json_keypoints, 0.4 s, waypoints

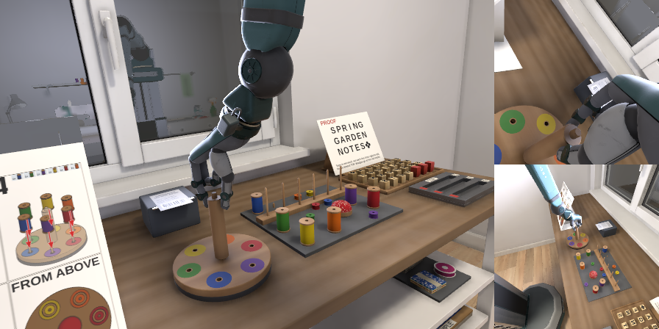R 555 276 135, 0 0 -100, 89 46 0, 10, tips 13 28 125, 19 62 125, 7 45 70. Base. Camera 97 427 323, 87 -42 -26, -45 -89 -9
{"arm": {"points": [555.8, 275.6, 254.8, 541.7, 268.5, 134.8, 568.7, 282.6, 134.7], "thumb": [12.8, 27.7, 124.6], "index": [19.5, 61.7, 125.3], "middle": [6.5, 44.6, 70.1]}, "base": [0.0, 0.0, 0.000]}

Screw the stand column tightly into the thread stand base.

{"arm": {"points": [555.7, 275.5, 255.4, 539.4, 267.4, 135.5, 570.7, 283.6, 135.3], "thumb": [18.4, 23.5, 124.6], "index": [15.2, 67.2, 125.2], "middle": [6.5, 44.6, 69.2]}}
